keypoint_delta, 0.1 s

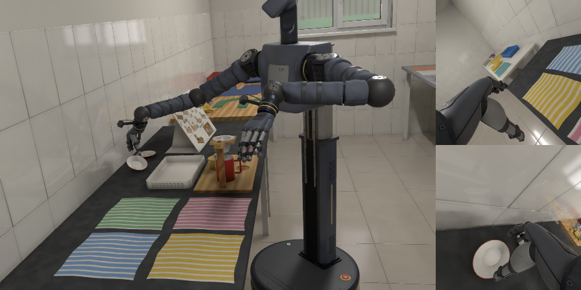R -456 610 1906, -1 100 1, -60 -1 80, 87, tips 15 -5 125, 21 94 126, 4 101 126, -13 94 121, -28 95 107. L 64 423 1182, -14 97 -21, 52 26 82, 96, tips 15 12 123, 21 -104 125, 4 -106 126, -13 -106 122, -28 -104 102. Base. Camera 706, -3 31 95, 100 8 0

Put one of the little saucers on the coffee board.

R514484492507501511501501494t500502500i500504500m500500500r500506500l500505498 L500500500498499497503501504t500500500i500498500m500500500r500501500l500499499 B500500500
